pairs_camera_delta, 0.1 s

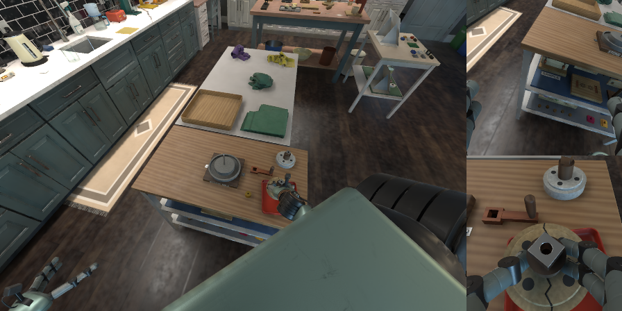R 212 136 813, 10 -12 99, 99 12 -9, 27, tips 0 -21 145, 12 23 147, -12 23 146. L -507 351 565, 17 -37 92, 98 -4 -20, 126, tips 0 75 145, 12 -74 147, -12 -74 147. Base. Head -30 52. Camera 841, 0 -61 -79

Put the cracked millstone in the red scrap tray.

R: position x=+20 y=+20 z=+3 rotation rx=+0.0 ry=+2.0 rz=+1.6 grip=-15 thumb thumb_x=+0 thumb_y=+32 thumb_z=-18 index index_x=+0 index_y=-29 index_z=-12 middle middle_x=+0 middle_y=-26 middle_z=-10 | L: position x=+0 y=+0 z=+0 | base forward=+0 left=+0 turn_left=+0.0
